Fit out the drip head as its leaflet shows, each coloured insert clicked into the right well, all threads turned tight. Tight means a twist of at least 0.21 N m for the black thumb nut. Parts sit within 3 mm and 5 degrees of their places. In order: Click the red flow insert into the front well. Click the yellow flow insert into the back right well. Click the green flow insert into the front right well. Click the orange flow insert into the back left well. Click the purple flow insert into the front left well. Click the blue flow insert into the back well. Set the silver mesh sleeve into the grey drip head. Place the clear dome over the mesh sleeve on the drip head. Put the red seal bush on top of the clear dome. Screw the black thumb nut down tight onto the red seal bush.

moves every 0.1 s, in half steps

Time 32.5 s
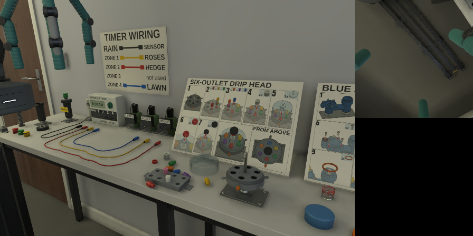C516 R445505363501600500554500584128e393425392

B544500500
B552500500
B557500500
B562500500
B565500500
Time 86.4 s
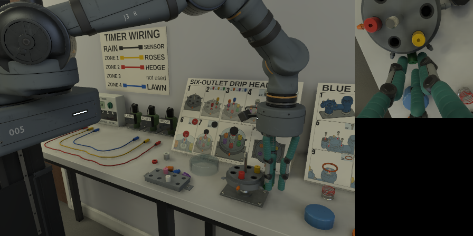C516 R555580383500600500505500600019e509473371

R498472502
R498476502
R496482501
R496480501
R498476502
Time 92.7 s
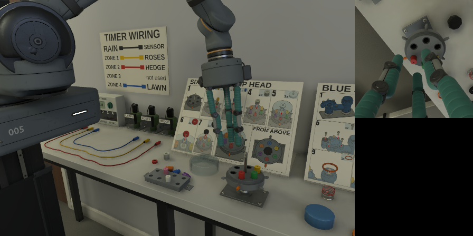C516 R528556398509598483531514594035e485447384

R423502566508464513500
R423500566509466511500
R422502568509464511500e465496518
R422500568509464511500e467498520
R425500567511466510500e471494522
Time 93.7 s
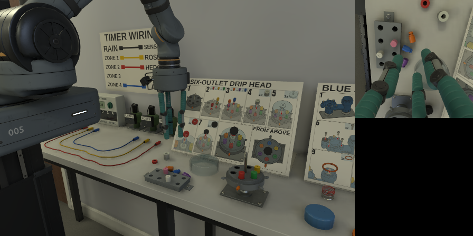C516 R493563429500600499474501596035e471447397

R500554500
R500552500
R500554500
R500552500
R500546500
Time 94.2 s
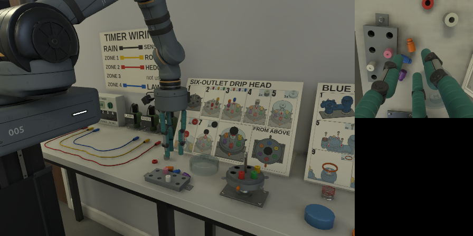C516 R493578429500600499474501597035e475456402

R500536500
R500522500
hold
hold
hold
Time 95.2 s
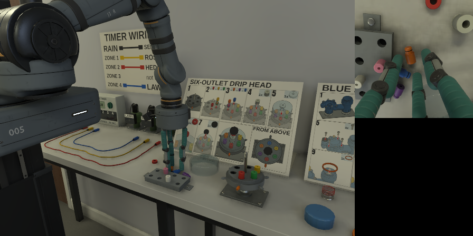C516 R493591429500600500472500596035e477465406

R500506500
hold
R500500500500500500483
hold
hold
hold
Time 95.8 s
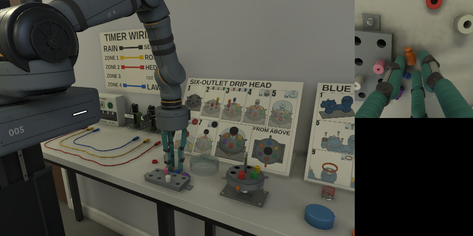C516 R493591429500600500472500596023e478466406

hold
hold
hold
hold
R500482500
R502460498500498502500
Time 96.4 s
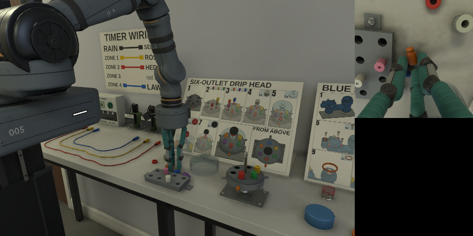C516 R493589429500600500472500596019e477465406

R508442497500492502500
R515434494500482500500
R530438490500468500500
R546450486500452500500
R561472482500438500500
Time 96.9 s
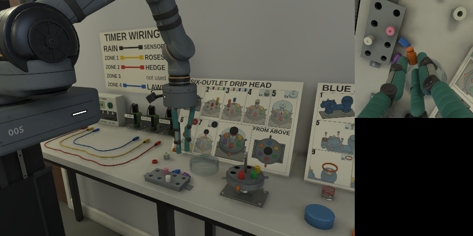C516 R501573426500600501445499583019e478454398

R567490479498430500500
R572498477498426500500
R572500477500424500500
R570502477500424500500
R572502475500424500500
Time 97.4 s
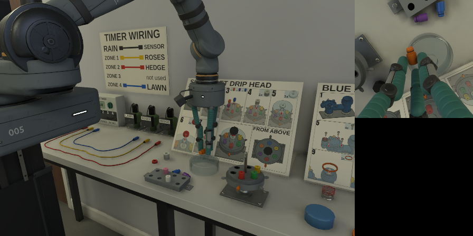C516 R520573420499600500404499528019e489456394

R574500478500424500500
R572500477500426498500
R565500478500428498500
R561500480500434498500
R546502486500450498500
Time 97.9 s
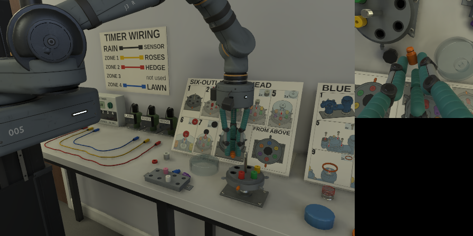C516 R538573414499600500407499464019e499462391

R532502490500466498500
R515500496
R504498499500496498500
hold
hold
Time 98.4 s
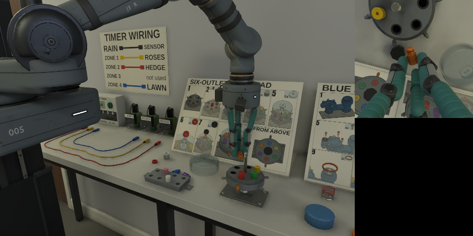C516 R541573413500600500411500454019e501463390

R500516502
R498532502
R498542500
R500544498
R500538498500500500500
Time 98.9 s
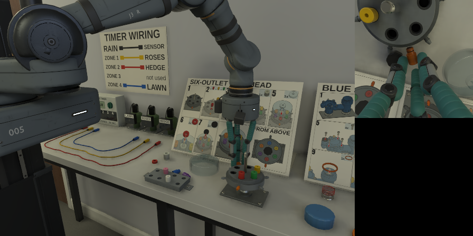C516 R541582413500600500411500454019e503469391

R500530498
R499518490500500500500
R498504482
R498490486
R501480496
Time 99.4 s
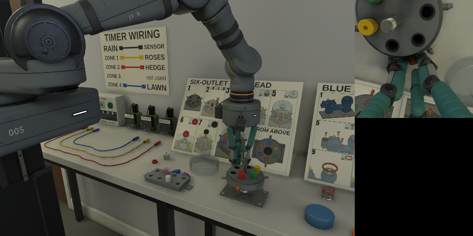C516 R541584410500600500411500454019e503470390

R500474500
R500472498
R500472498
R500472498
R501476496
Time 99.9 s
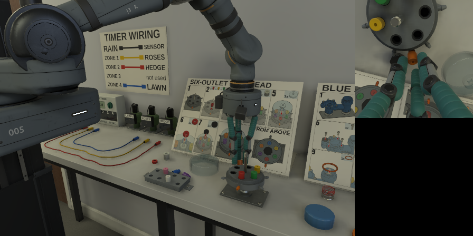C516 R541576410500600500411500454019e502465389

R501482496
R499482496
R498476498500500502500
R498472498506496503500
R497472496511492506500
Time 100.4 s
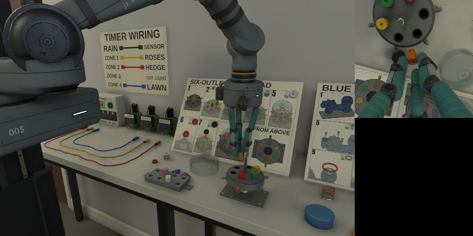C516 R541570409499600502412500453019e500461387

R492480487515482506500
R486490482515470506500
R485496480516464504500
R483498480518462504500
R481498479518462502500
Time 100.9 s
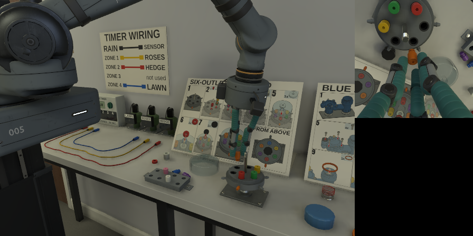C516 R537568404492598516430505429019e500459377

R483498480516464500500
R486498482514472500500
R489498488510480501500
R495500493506488501500
hold
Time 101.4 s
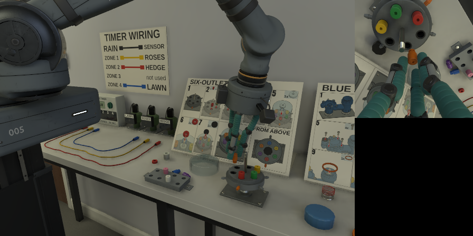C516 R534567401488596523445513417019e500459369

hold
hold
R508504501507500505500
R516510500515500508500
R514514500511502506500
R504516501
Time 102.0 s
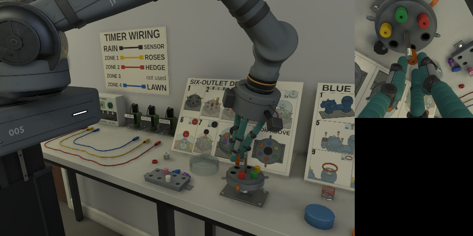C516 R536569401484594530444517419019e503463367

R498514502
R498512500
R500512498
R500510500
R500506500
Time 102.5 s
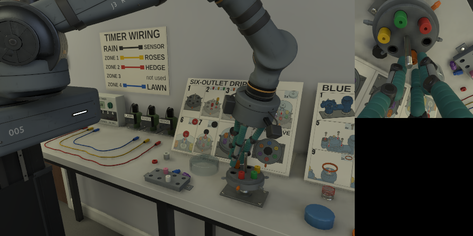C516 R536573401484594530444517419019e504466367

hold
hold
R500500500500500500491
R500500500500500500491
R500500500500500500491
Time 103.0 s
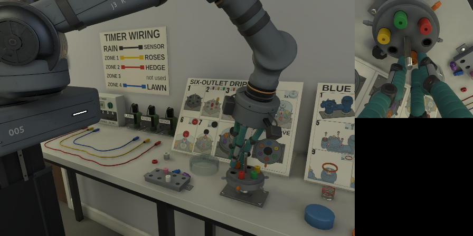C516 R536573401485594530444517419018e504466367

hold
hold
hold
hold
R500508500
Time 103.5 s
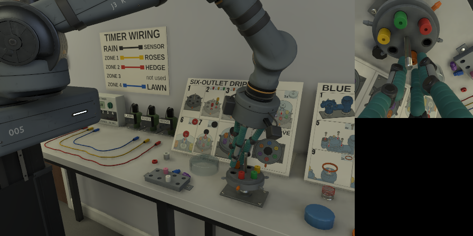C516 R536573401485594530444517419018e504466367

R500518500
R500524500
R500528500
hold
R500528502
hold
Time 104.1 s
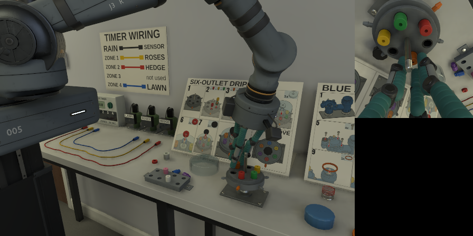C516 R536573401485594531444517419018e505467367

hold
R500512500
R502500500498500500500
R502496500
hold
hold
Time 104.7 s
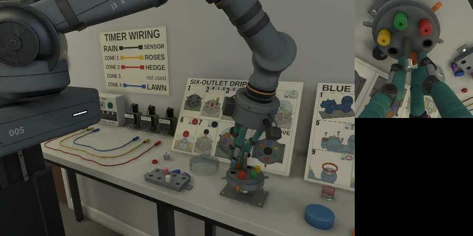C516 R536573401485594530444517419018e504466367

R502498498500500500510
R502500498498500500506
hold
hold
hold
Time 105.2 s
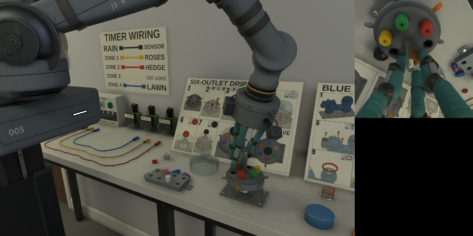C516 R537573400485594529444516419024e504466367

hold
hold
R500482500498502500500
R500464500498506502515
R496458503493522507500
R489464505486540514500
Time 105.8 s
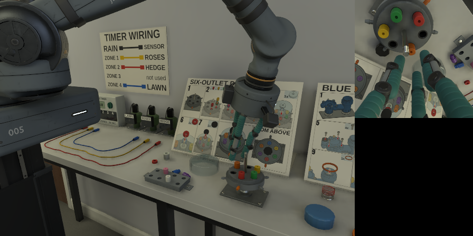C516 R536566401485595527434511426033e502461367

R481482510479562521500
R476500511474580525500
R474508511470588526500e498498530
R474508511469592524500e498504530
R474508511469592520500e500498532
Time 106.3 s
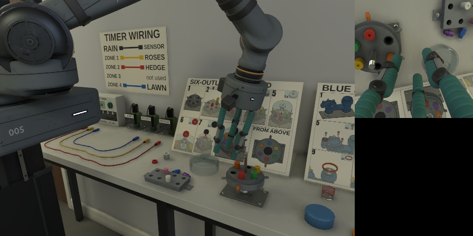C516 R529566404481597516402481495039e501459375

R474510511469592518500e502496533
R474508513468592516500e498498532
R472508510466592516500
R472508510466592512500
R474508511464592509500
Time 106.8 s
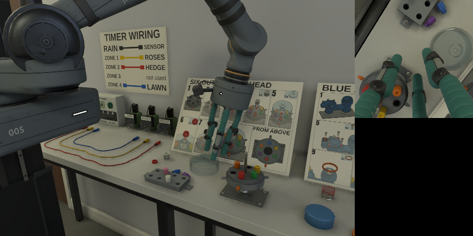C516 R522569407476597505438481576039e500458383

R476508513463592507500
R476508513463592505500
R474508511463592503500
R472508510462590499500
R472508510460592497500
